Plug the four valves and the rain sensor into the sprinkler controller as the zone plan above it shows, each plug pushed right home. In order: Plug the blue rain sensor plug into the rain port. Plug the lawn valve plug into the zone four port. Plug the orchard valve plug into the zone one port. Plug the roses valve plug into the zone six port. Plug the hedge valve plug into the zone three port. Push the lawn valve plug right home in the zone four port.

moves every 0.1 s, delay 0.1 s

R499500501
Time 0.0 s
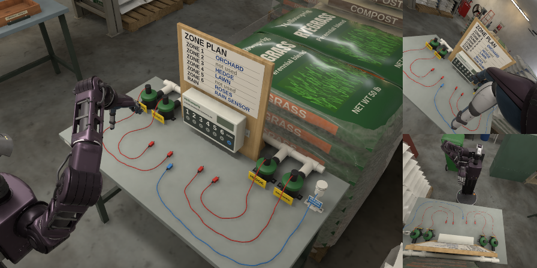C544 R440687461500600500557500582081t513490603i518589604m503590605r489590602l476588586e432666378

R499498501
R499494500e500495500
R498489500e500489499
R498483500e501482499
R499478501e501478500
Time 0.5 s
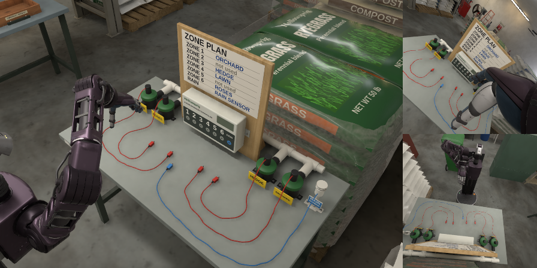C544 R440684461500600500557500582081t513490603i518589604m503590605r489590602l476588586e431662378

R499473501e500476501
R499471501e499476501
R498473501e499476501
R499476500e500477500
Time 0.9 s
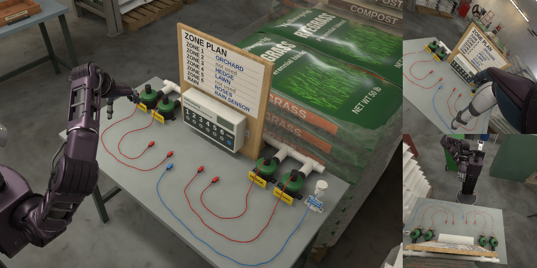C544 R441673461500600500557500582081t513490603i518589604m503590605r489590602l476588586e431653379

R499478500e500478499
R499478500e501478499
R499477501e500477500
R498477501e500477500
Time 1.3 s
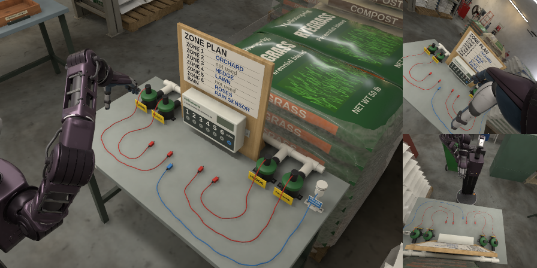C544 R441664461500600500557500582081t513490603i518589604m503590605r489590602l476588586e431644379

R498477501e500478500
R498477500e501478500
R499477500e501478500
R499478500e501478499
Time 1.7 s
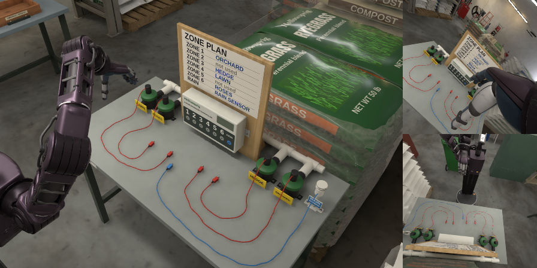C544 R440655461500600500557500582081t513490603i518589604m503590605r489590602l476588586e431635379

R499479501e500478499
R499479501e500478499
R499477501e500477500
R498476501e501477500
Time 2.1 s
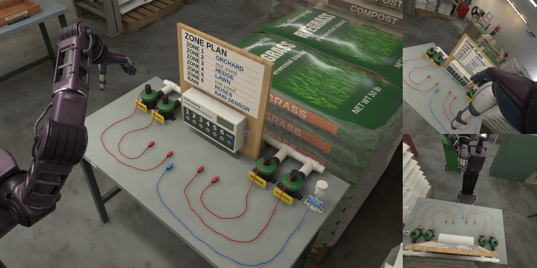C544 R441647461500600500557500582081t513490603i518589604m503590605r489590602l476588586e431626379

R498476501e501477500
R499477500e501477499
R499479500e501478498
R499484500e502479497
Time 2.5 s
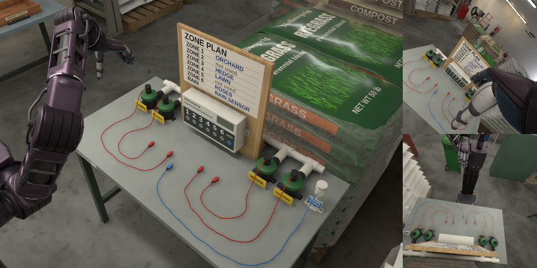C544 R441637461500600500557500582081t513490603i518589604m503590605r489590602l476588586e431617378

R499490501e502486498
R499495501
hold
hold
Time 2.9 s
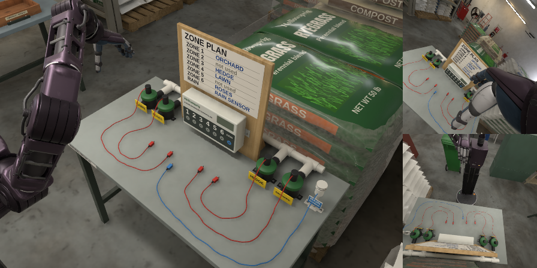C544 R441634461500600500557500582081t513490603i518589604m503590605r489590602l476588586e432613378

hold
hold
R499500500
R502504500499501500500
R508511499498501502500
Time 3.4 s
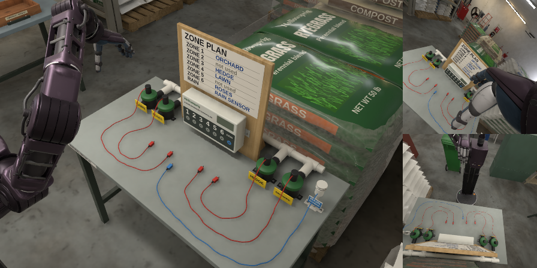C544 R441635461500600500557500582081t513490603i518589604m503590605r489590602l476588586e432614378

R515520497497502503500e516511498
R521529495497503504500e523517497
R527539493495504506500e527521495
R530549490494504507500e530526494
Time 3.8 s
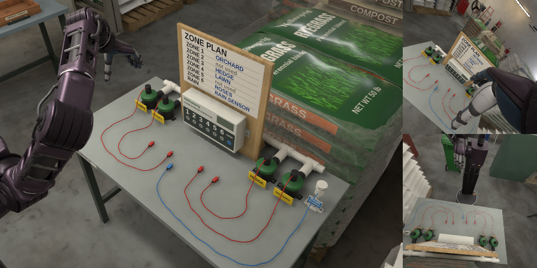C544 R449645459494600496560507579081t513490603i518589604m503590605r489590602l476588586e440619377

R531558486493505508500e532532492
R530568482492506508500e534539489
R527576477491506509500e534545487
R522584471490506510500e532551483
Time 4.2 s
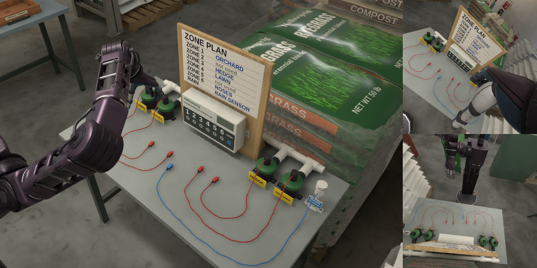C544 R461671452482597486564522573081t513490603i518589604m503590605r489590602l476588586e453634373

R516590465490506511500e528558478
R508593460491507512500e522562472
R501592455492508511500e514563466
R496588452494510509500e505564460
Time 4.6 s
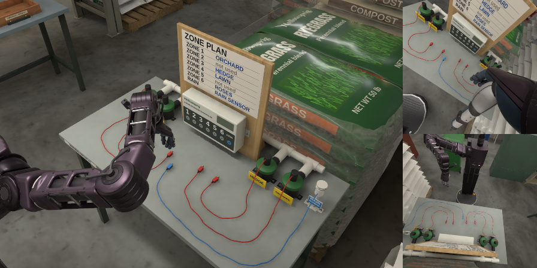C544 R465707436465591477566541563081t513490603i518589604m503590605r489590602l476588586e462657363

R496580452497514505500e496565457
R501571454501518501500
R509562457504523497500
R516555461506527493500
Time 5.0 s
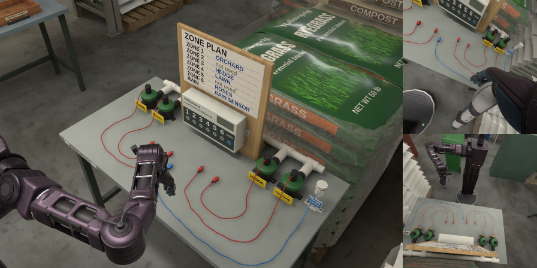C544 R466737418457589486577544546081t513490603i518589604m503590605r489590602l476588586e457682345

R519549464508530490500e462557462
R519546467509531487500e455559466
R515543470510532487500e450558472
R510539473510531487500e448554480
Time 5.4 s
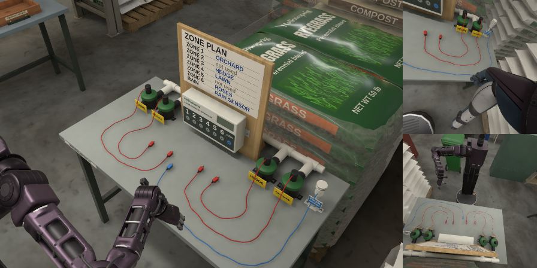C544 R473755405470595513595528515081t513490603i518589604m503590605r489590602l476588586e440704332

R505535478511530488500e446552487
R500530483511529488500e445549495
R496526487511527489500e446545501
R492523491511525489500e447541507
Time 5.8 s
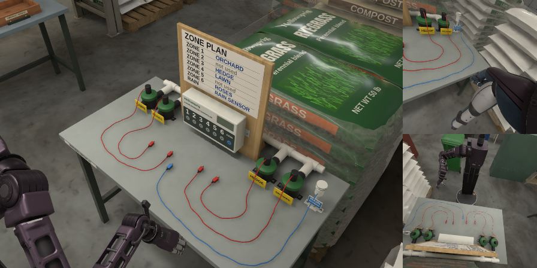C544 R475768397494594535597514479081t513490603i518589604m503590605r489590602l476588586e419723329

R490520494510523490500
R487517497509522492500
R487513499509519493500
R486510501508517493500
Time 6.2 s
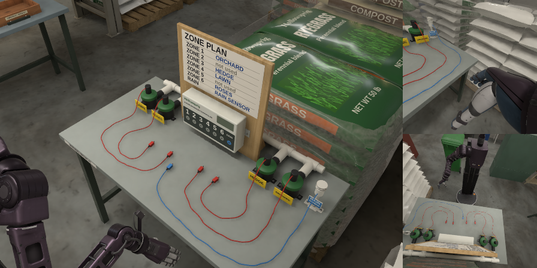C544 R471775396516588545588508453081t513490603i518589604m503590605r489590602l476588586e400736334

R487508502507515494500e465517517
R488506503505513495500e471513516
R490504503504510496500e476510514
R491503503504508496500e480508513
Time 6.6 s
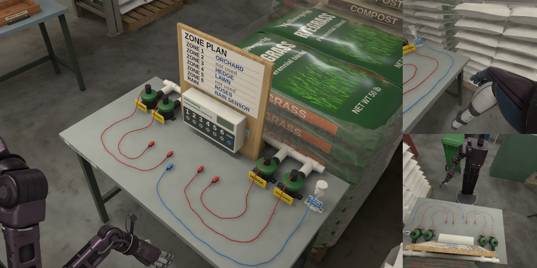C544 R467777396531582548579506438081t513490603i518589604m503590605r489590602l476588586e387742340

R493502503503506497500e485505509
R495501502502504498500
R498500502
R499500502500501500500
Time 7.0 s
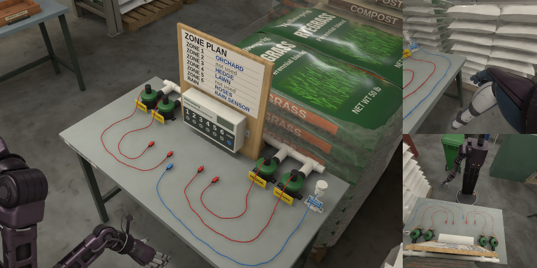C544 R465777397536580548575506434081t513490603i518589604m503590605r489590602l476588586e383743343

hold
R500500501
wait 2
Rr500498500
Ri501500500m501500500r500479500l501492504
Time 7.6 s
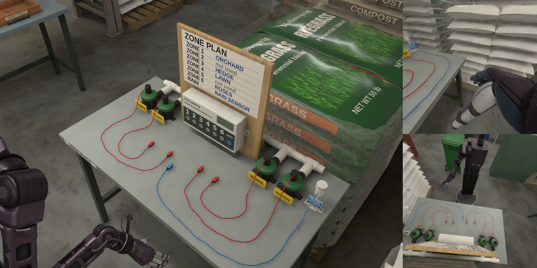C544 R465778397536580548575506434081t513490603i518589604m503590605r489589602l476588586e383743343

Ri502500500r501454487l503466504
Rm502500500r502451465l506448486
Rr502469458l505457464
Rr501489471l503480464
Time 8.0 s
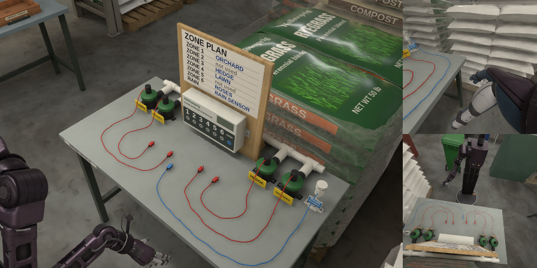C544 R465778397536580548575506434081t513490603i520589604m505590605r491535570l482535573e383743343

hold
hold
Rr500500498
Rl500500498 B505503502
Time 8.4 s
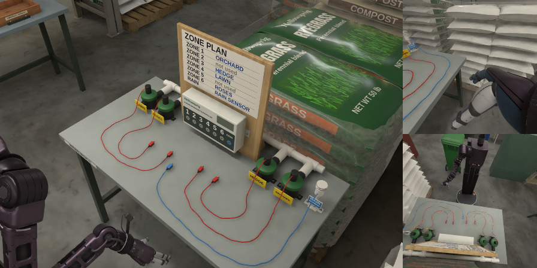C544 R465778397536580548575506434081t513489603i520589604m505590605r491533559l482532553e383743343

Rr500500498 B514509504
Rr500500498 B524516507
Rl500500499 B533521509
Rl500500499 B541526511
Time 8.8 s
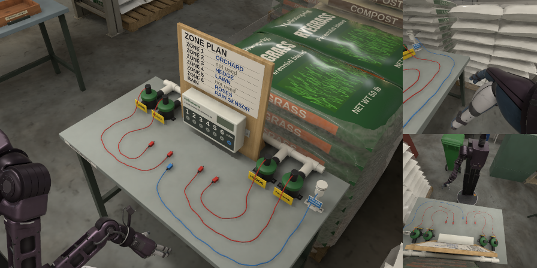C544 R465777409536580549576506435081t513489603i520589604m505590605r491533557l482532551e384744355

Rr500500499 B547530513
B552534515
B556537517
B558538517
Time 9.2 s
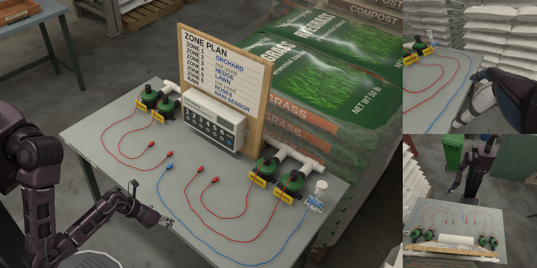C544 R465778439533580550578506438081t513489603i520589604m505590605r491533556l482532551e387744381

B559538517
B558537516
B555536516
B550533515
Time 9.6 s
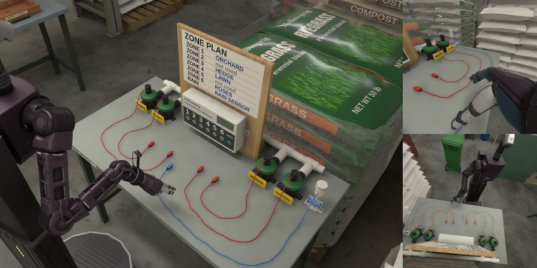C544 R464778474531580552581506442081t513489603i520589604m505590605r491533556l482532551e388743412

B544529513
B538524510
B529519508
B520513506
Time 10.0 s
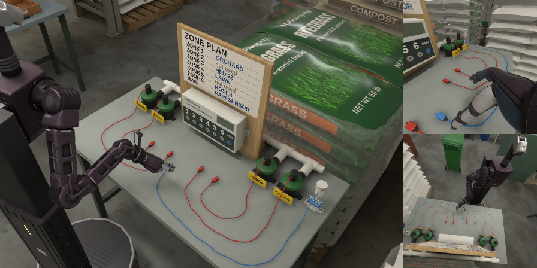C544 R462778497529580552583506445081t513489603i520589604m505590605r491533556l482532551e388743432

B510507503
hold
hold
hold
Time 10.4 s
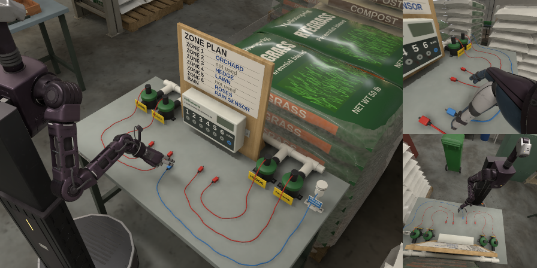C544 R461778500529580553583506445081t513489603i520589604m505590605r491533556l482532551e388743435

hold
hold
R499509506499500501500t500506501i500492501m500493500
R499519508497500502500t500512501i500485501m500488500e507504506
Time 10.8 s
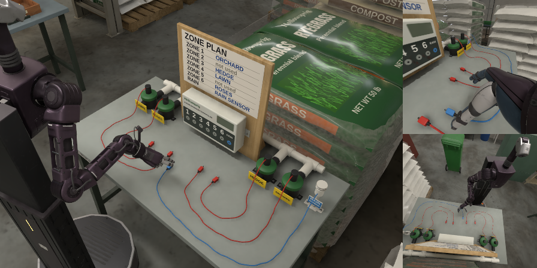C544 R461778500529580553583506445081t513491604i520587605m505588605r491533556l482532551e388744436

R498529511496500502500t500513501i500486501m500488500e512505508
R498533513495499503500t500512500i500489500m500488500e513506510
R498530512496499503500t500512500i500489500m500488500e508508513
R499523510497500502500t500513500i500490500m500488500e504507512
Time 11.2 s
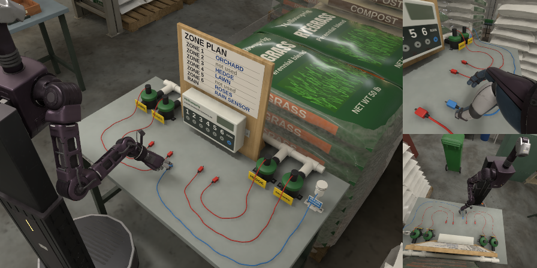C544 R460791504525584548584506445051t513507605i520569606m505572605r491533556l482532551e391746440

R498512506498500501500t500512500i500490500m500488500
Rt500510499i500495499m500495499r500500499l501501499
R499500501t500502500i500497500m500496500
Rt500506499i500495499m500496499
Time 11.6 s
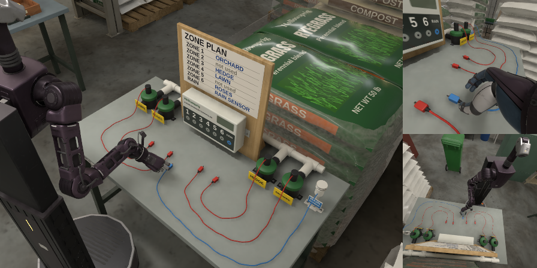C544 R460794506525585547583506445030t513519604i520560605m505562605r491533555l482533550e392747442

Rt502520494i499488497m499488497r500501498l500500498
Rt500507499i500496499m500497499r500501500l500499500
Rt499494501i501505501m500503501r500500501
Rt499488503l500500501
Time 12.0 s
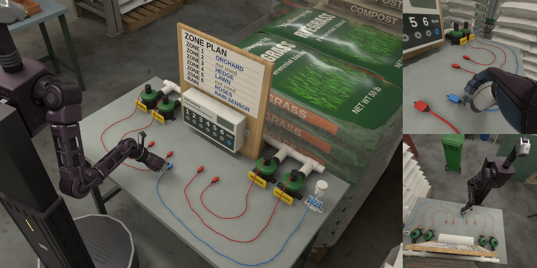C544 R460794506525585547583506445016t513527603i520555604m505556604r492534555l482532549e392747442

hold
hold
R503508507
R507516512
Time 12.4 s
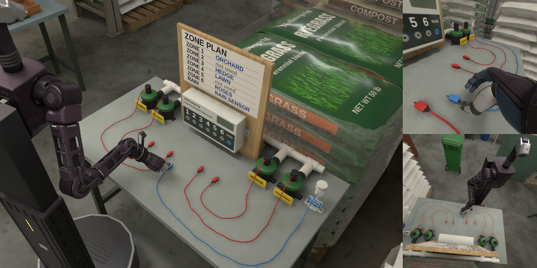C544 R460795506525585547584506445028t513519604i520560605m505560605r492534555l482533550e392748443

R510522515
R510522514500499500500
R507520511
R504516507
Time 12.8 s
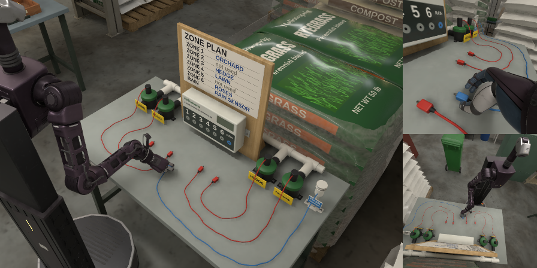C544 R464803511524585547584506446028t513519604i520560605m505560605r492534555l482533550e395751450

R501510504
hold
Rm500501501
hold
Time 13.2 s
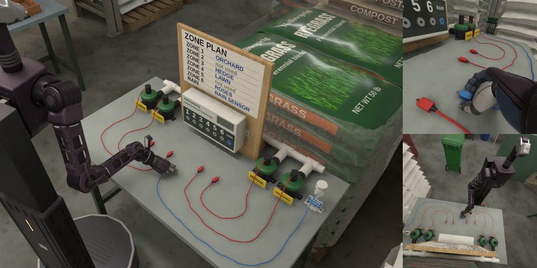C544 R465805512525585547584506446028t513519604i520560605m505559604r492534555l482533550e395751451

hold
Rt500505500i500495500m500497501
hold
Ri500495500m500497501
Rt500504500i500495500m500496501
Ri500495500m500496500
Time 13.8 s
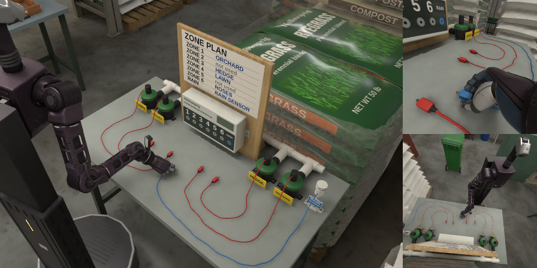C544 R465805512525585547584506446018t513524604i520554605m506556605r492534555l482533550e395751451

Rt500504500i500495500m499495500
Rt500499500i499498500m499495500
Ri499500500
Rm500496501
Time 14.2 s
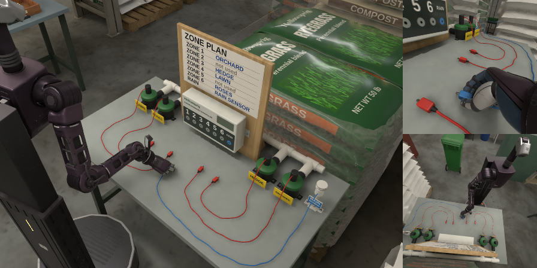C544 R465805512525585547584506446015t513524605i520552606m505552605r492534555l482533550e395751451

Rm500495501
Rt500502500i500498500m499500500
Rt501512497i499494498m499497498r500500499
Rt502520493i499490496m499493496r500500497l501500498
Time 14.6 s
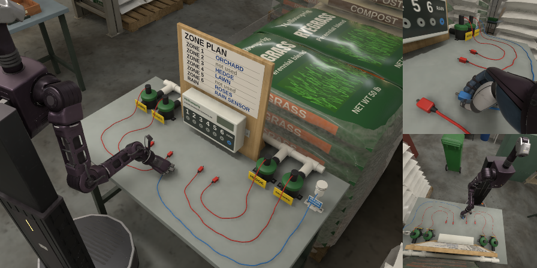C544 R465805512525585547584506446013t513525605i520550606m505551605r492534555l482533550e395751451

Rt502524490i498488495m499490495
R500496500t502522491l501500498
R501486500r500500498l500500498e506497494
R512477500500501500500t502518493i499490496m500491496r500500498
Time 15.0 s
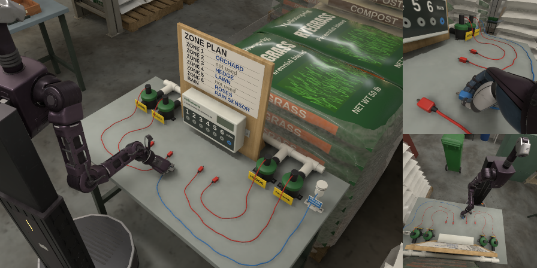C544 R465803512524585547584506446011t513527604i519550605m504550604r492534552l482533547e396751450

R528476501500503500500t501515495i499491497m501493497r500500498l500500498
R543477501500504500500r500500498
R550479500500505500500r500500498l501501498e537496510
R551480500500505500500r500501498e538494511
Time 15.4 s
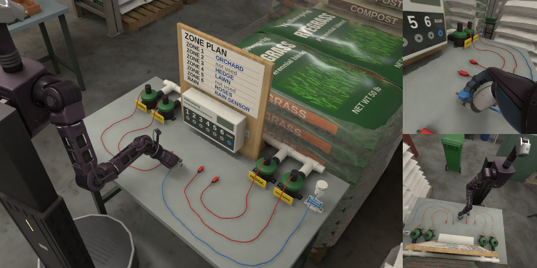C544 R480794512526585546581506442011t512526604i520550605m506551605r492533550l482533545e406750452

R551479500501505499500e538493513
R551478500501505499500i499492497r500501498l500501499e537491515
R551478500500505499500t502518494i499491497m499492497e537489516
R549480500500505500500t502520492i498490496m499491496r500501499
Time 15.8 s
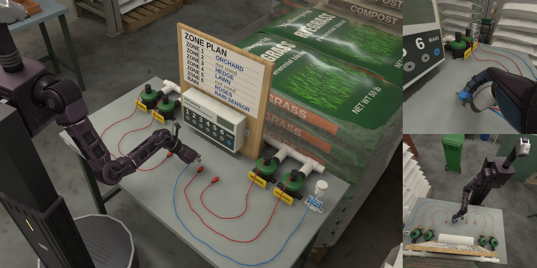C544 R500786512530584545577506437011t512526604i520550605m506551605r492535548l482535544e421747458

R548481501500505500500t503522491i498489496m499489495l500500499
R544484505500504499500
R539488511r499501499
R531494516
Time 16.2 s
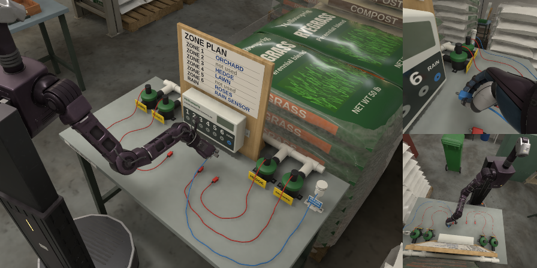C544 R518781514533584544574506433011t513527604i520550605m506551605r492535547l482535543e433742467

R524497517
R515499513500500500500
R507499507
Rt502518494i498490496m499491496
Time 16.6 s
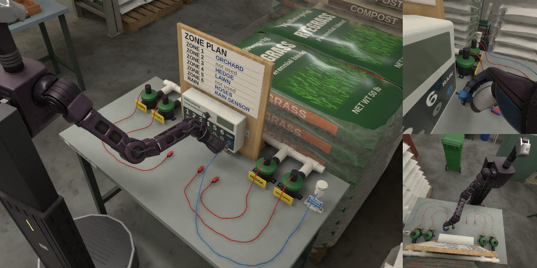C544 R526780519532584543574506433011t513527604i520550605m506551605r491536547l482535543e439739475

Rt502515495i498491497m499492497
hold
hold
R499499500
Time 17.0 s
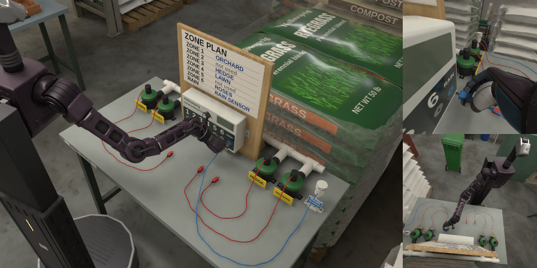C544 R526780519533584544574506433011t513526604i520550605m505550605r491536547l482535543e439739475

hold
R499499499
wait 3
R502499504499500501500
R505498507497500502500
R506498508
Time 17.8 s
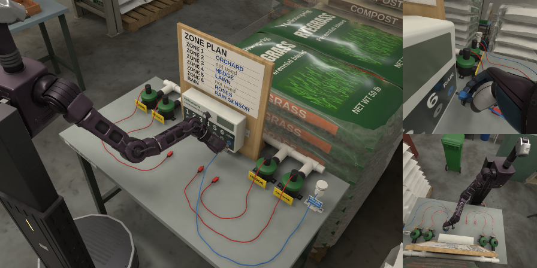C544 R526780519532585543574506433011t513526604i520550605m505550605r491536547l482535543e440738477

R505498507
R504499507500501500500
R502499508500502500500
R501499507t502518494m499491496
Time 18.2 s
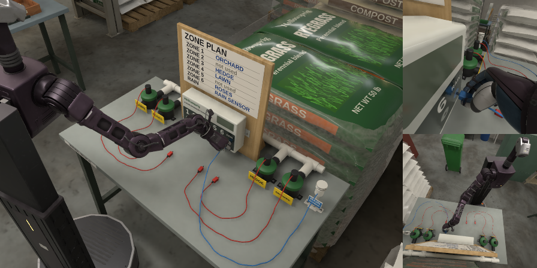C544 R529780522531586541573506432011t512526604i520550605m505550605r491536547l482535543e442736481

Rt503520493i498489496m499490495
Rt504522491i498488495m500489494
hold
R500500504m500490495
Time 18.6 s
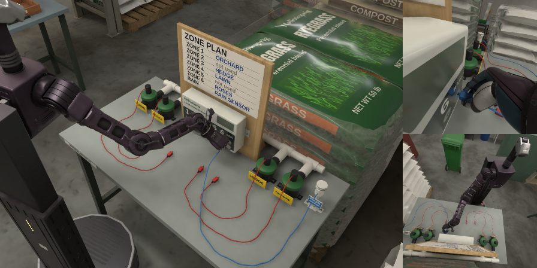C544 R529780522531586540572506431011t512527604i519549605m506550604r491536547l482535543e442736482

R501501506t504525490i498487495m499489495
R502501508t504526489
R503501509
hold
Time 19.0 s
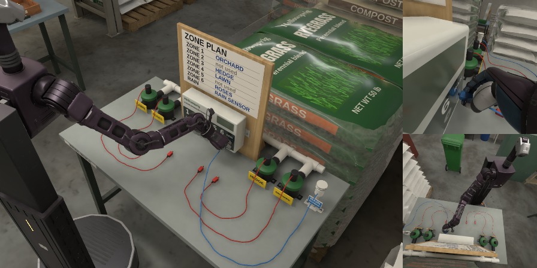C544 R529780522532586540572506431010t511527604i519549605m506550604r491536547l482535543e442735483

Rt506526489m498488494
hold
hold
R501501508501499500500
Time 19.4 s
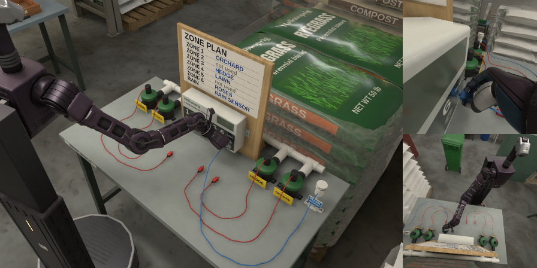C544 R529780523532586540572506431010t511527604i519549605m504550604r491536547l482535543e442735484

R502502510t507529487i498485494m500486494
R503502511t507529486m500486493
R503502512
R502501510500499500500i498484493
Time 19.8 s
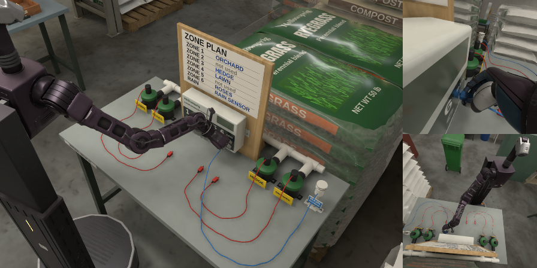C544 R530780523531586540572506431010t511528604i519550605m504550604r491536547l482535543e443735485

R501501509t506529486m500486493
hold
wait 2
R500501507t503516495i498492497m500493497
R500500506t500499500i500499500m500499500
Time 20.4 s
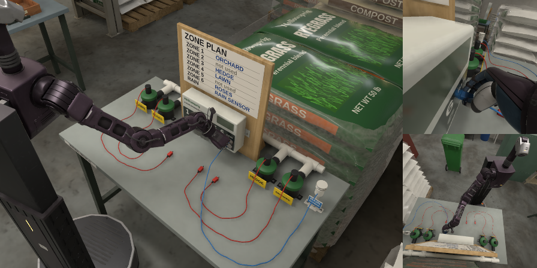C544 R530780523531586540572506431010t511528604i521550605m505551604r491536547l482535543e443734485

R499500504t500498500i500502500m500502500
R498498503t500496500i500504500m500503500
R495490499t501492500i500509500m500508500r500500501l500500501e500501487
R489482495t502493501i500509500m500508500r501497503l500499504
